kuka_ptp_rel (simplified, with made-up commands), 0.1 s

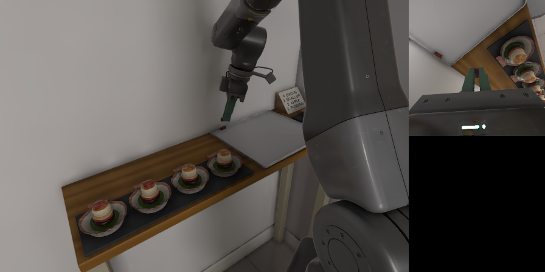R joints 37 37 80 18 59 -81, 479 -318 117, 23 16 -96, -58 81 0, 9. Torso joints 482. Base. Camera 104 265 443, 54 -68 -49, -80 -60 -6

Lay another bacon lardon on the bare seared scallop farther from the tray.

PTP_REL {A1 -2.16, A2 -1.43, A3 2.40, A4 -0.02, A5 -0.81, A6 -1.49}
GRIP(9.2)
